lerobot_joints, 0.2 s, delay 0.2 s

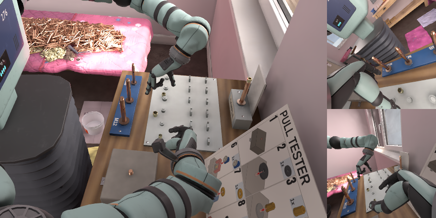R joints 87 69 -106 96 -10 47 122, 444 -136 176, -54 62 -57, 75 66 0, 21, tips 13 16 104, 13 62 106, 5 37 62. L joints 74 37 -68 75 -107 117 35, 448 101 118, 0 0 -100, 92 38 0, 57, tips 13 9 104, 13 -84 105, 6 -37 62. Torso joints 262. Base. Camera 387 -512 668, 8 68 -72, 100 -8 4
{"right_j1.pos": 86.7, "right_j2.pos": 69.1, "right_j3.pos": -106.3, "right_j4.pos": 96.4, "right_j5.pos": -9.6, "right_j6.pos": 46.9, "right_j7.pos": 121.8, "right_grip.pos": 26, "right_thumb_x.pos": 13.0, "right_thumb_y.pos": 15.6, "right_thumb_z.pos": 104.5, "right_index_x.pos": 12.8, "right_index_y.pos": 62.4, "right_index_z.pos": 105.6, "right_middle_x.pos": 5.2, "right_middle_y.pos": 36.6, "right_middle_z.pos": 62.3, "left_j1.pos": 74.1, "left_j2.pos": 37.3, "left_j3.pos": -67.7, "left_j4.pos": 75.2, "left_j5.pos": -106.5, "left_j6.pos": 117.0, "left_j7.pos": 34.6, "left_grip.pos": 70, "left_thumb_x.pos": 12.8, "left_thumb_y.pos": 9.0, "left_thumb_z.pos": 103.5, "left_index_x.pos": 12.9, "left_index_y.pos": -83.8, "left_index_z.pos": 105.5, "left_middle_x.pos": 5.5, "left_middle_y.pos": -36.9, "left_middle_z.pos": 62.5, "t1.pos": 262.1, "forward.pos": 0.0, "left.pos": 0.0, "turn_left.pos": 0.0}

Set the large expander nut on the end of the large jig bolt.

{"right_j1.pos": 86.7, "right_j2.pos": 69.1, "right_j3.pos": -106.3, "right_j4.pos": 96.4, "right_j5.pos": -9.6, "right_j6.pos": 46.9, "right_j7.pos": 121.9, "right_grip.pos": 26, "right_thumb_x.pos": 13.1, "right_thumb_y.pos": 16.5, "right_thumb_z.pos": 104.3, "right_index_x.pos": 13.2, "right_index_y.pos": 62.0, "right_index_z.pos": 105.2, "right_middle_x.pos": 5.2, "right_middle_y.pos": 36.6, "right_middle_z.pos": 62.6, "left_j1.pos": 62.8, "left_j2.pos": 37.4, "left_j3.pos": -59.8, "left_j4.pos": 79.6, "left_j5.pos": -108.3, "left_j6.pos": 103.5, "left_j7.pos": 56.3, "left_grip.pos": 34, "left_thumb_x.pos": 13.0, "left_thumb_y.pos": -14.9, "left_thumb_z.pos": 104.4, "left_index_x.pos": 12.9, "left_index_y.pos": -68.3, "left_index_z.pos": 105.1, "left_middle_x.pos": 5.5, "left_middle_y.pos": -36.9, "left_middle_z.pos": 61.8, "t1.pos": 262.0, "forward.pos": -0.1, "left.pos": 0.0, "turn_left.pos": 0.0}
